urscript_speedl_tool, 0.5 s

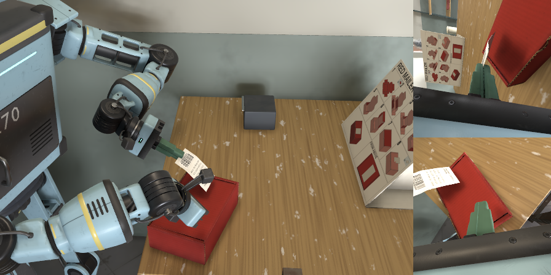R -31 752 783, 32 74 59, 68 25 -69, 0. L -84 741 973, 85 50 -15, -49 87 9, 0. Base. Camera 917, -1 58 82, 100 1 0

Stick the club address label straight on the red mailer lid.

speedl(in_tool([0.000, 0.000, 0.000, 0.00, 0.00, 0.00]), a=5) # right
rq_move(254) # right
speedl(in_tool([0.151, 0.032, 0.041, 0.00, 0.07, 0.04]), a=5) # left
rq_move(255) # left
set_base([0.000, 0.000, 0.000])
